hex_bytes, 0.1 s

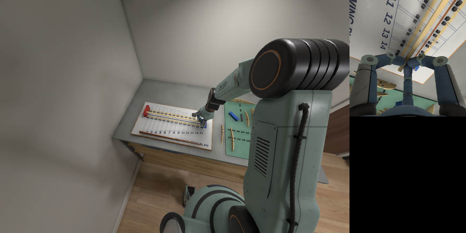R 179 669 395, -11 99 3, 20 0 98, 5, tips 0 -15 132, 6 5 133, -7 5 132. Base. Camera 737, 0 84 54, 100 0 0

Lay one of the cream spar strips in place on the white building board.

7F8800840800800800FFF800800800800800800800800800800800800
